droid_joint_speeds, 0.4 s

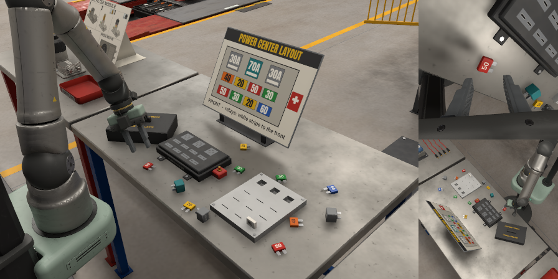R joints -35 14 -16 136 -26 42 9, 356 33 75, -2 -38 -92, 51 -80 32, 41. Torso joints 521. Base. Camera -341 -796 767, 66 52 -54, 59 -80 -5

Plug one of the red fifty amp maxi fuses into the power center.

[-0.33, 0.45, 0.12, -0.19, -0.46, 0.56, -0.55, 0.63, -0.001, 0.000, 0.000, 0.000]
